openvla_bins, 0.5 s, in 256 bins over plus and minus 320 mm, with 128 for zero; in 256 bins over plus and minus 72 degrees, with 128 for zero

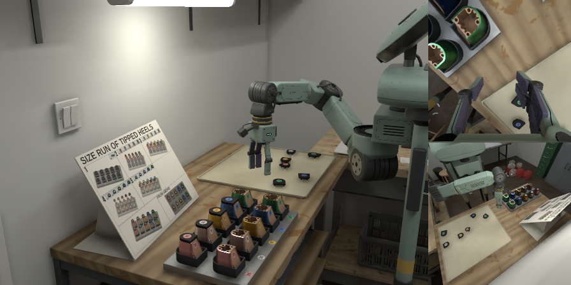R 154 79 1412, 1 96 28, -43 -25 87, 64. Base. Camera 1451, -2 -96 -29

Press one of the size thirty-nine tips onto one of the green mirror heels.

153 127 169 129 173 141 137 128 128 128
